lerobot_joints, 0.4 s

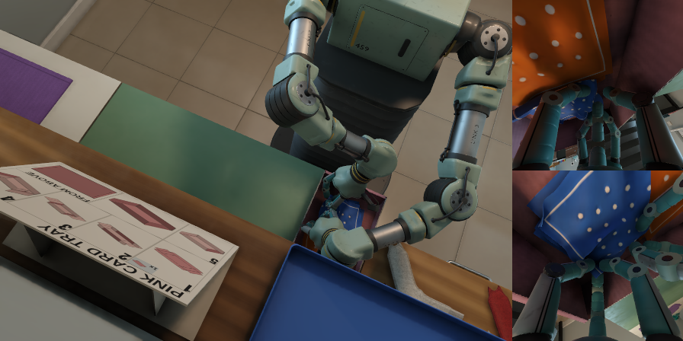R joints 96 -11 -123 100 -125 89 -36, 409 50 30, 25 -25 -94, 51 -79 34, 8, tips 0 -13 144, 10 6 144, -9 6 144. L joints 67 16 -75 63 135 -117 -158, 492 52 32, -44 -26 -86, 46 -89 3, 22, tips 0 18 147, 19 -10 147, -16 -9 147. Torso joints 348. Base. Camera 883 8 1191, -36 -15 -92, -44 90 3
{"right_j1.pos": 95.6, "right_j2.pos": -11.4, "right_j3.pos": -122.9, "right_j4.pos": 99.6, "right_j5.pos": -125.4, "right_j6.pos": 88.6, "right_j7.pos": -36.2, "right_grip.pos": 6, "right_thumb_x.pos": 0.0, "right_thumb_y.pos": -13.4, "right_thumb_z.pos": 144.5, "right_index_x.pos": 10.1, "right_index_y.pos": 5.8, "right_index_z.pos": 143.7, "right_middle_x.pos": -9.5, "right_middle_y.pos": 5.6, "right_middle_z.pos": 143.8, "left_j1.pos": 67.5, "left_j2.pos": 15.9, "left_j3.pos": -74.8, "left_j4.pos": 63.3, "left_j5.pos": 135.3, "left_j6.pos": -116.8, "left_j7.pos": -158.4, "left_grip.pos": 16, "left_thumb_x.pos": 0.0, "left_thumb_y.pos": 18.2, "left_thumb_z.pos": 146.5, "left_index_x.pos": 19.0, "left_index_y.pos": -10.1, "left_index_z.pos": 146.8, "left_middle_x.pos": -15.6, "left_middle_y.pos": -8.8, "left_middle_z.pos": 147.0, "t1.pos": 348.4, "forward.pos": 0.0, "left.pos": 0.0, "turn_left.pos": 0.0}

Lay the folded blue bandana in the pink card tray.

{"right_j1.pos": 97.5, "right_j2.pos": -11.3, "right_j3.pos": -120.6, "right_j4.pos": 101.1, "right_j5.pos": -125.0, "right_j6.pos": 94.8, "right_j7.pos": -39.4, "right_grip.pos": 6, "right_thumb_x.pos": 0.0, "right_thumb_y.pos": -13.8, "right_thumb_z.pos": 144.9, "right_index_x.pos": 11.1, "right_index_y.pos": 6.7, "right_index_z.pos": 144.3, "right_middle_x.pos": -9.5, "right_middle_y.pos": 5.8, "right_middle_z.pos": 144.2, "left_j1.pos": 66.6, "left_j2.pos": 16.5, "left_j3.pos": -69.5, "left_j4.pos": 66.8, "left_j5.pos": 136.3, "left_j6.pos": -119.8, "left_j7.pos": -155.0, "left_grip.pos": 15, "left_thumb_x.pos": 0.0, "left_thumb_y.pos": 18.6, "left_thumb_z.pos": 146.4, "left_index_x.pos": 16.0, "left_index_y.pos": -9.1, "left_index_z.pos": 146.8, "left_middle_x.pos": -15.4, "left_middle_y.pos": -8.7, "left_middle_z.pos": 147.0, "t1.pos": 347.8, "forward.pos": 0.0, "left.pos": 0.0, "turn_left.pos": 0.0}
